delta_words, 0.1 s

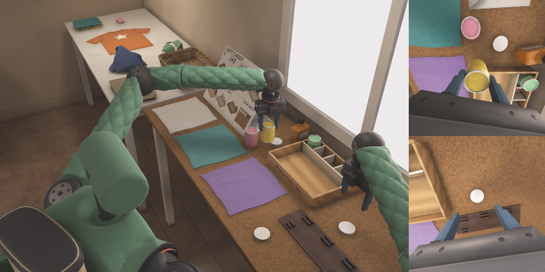R 443 904 882, 0 100 0, 44 0 -90, 79. L 224 900 1289, 0 100 0, 98 0 18, 53. Base. Camera 1057, -2 59 81, 100 4 0

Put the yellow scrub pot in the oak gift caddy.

R near 1 L right 12 up 2 near 8 cw 9 close 10 B500500500
